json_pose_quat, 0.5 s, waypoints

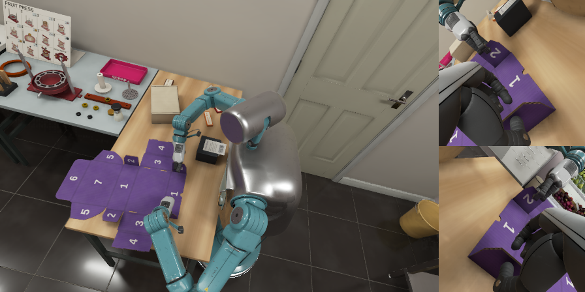R 366 -101 58, 0 6 -100, 0 100 6, 13, tips 17 27 106, 18 66 108, 6 44 74. L 368 136 57, 0 -5 -100, 1 100 -5, 13, tips 17 -27 106, 17 -67 107, 7 -44 74. Base. Camera 283 551 1070, -8 -63 -77, -98 -8 16
{"right": {"position": [0.366, -0.101, 0.058], "rotation": [0.001, 0.000, -1.000, -0.029], "gripper": 0.013, "thumb": [0.017, 0.027, 0.106], "index": [0.018, 0.066, 0.108], "middle": [0.006, 0.044, 0.074]}, "left": {"position": [0.368, 0.136, 0.057], "rotation": [0.000, -0.004, -1.000, 0.027], "gripper": 0.013, "thumb": [0.017, -0.027, 0.106], "index": [0.017, -0.067, 0.107], "middle": [0.007, -0.044, 0.074]}, "base": [0.000, 0.000, 0.000]}

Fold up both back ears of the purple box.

{"right": {"position": [0.422, -0.057, 0.089], "rotation": [0.000, 0.000, -1.000, -0.024]}, "left": {"position": [0.435, 0.158, 0.092], "rotation": [-0.001, -0.004, -0.998, 0.059], "index": [0.017, -0.066, 0.107]}}
